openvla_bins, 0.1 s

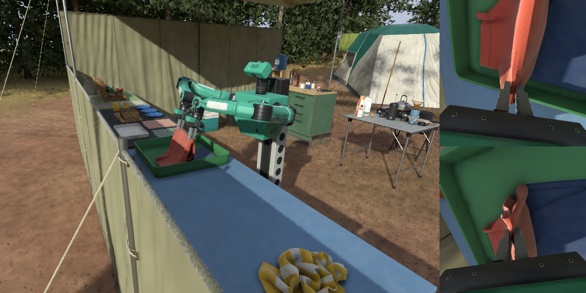R -259 -113 1715, -27 95 18, 83 14 53, 7. L -167 -49 1555, -27 95 18, 84 14 53, 11. Base. Camera 670, 3 -94 -34

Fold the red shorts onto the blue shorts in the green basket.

136 132 134 127 127 130 13 136 132 135 127 127 130 12 128 128 128
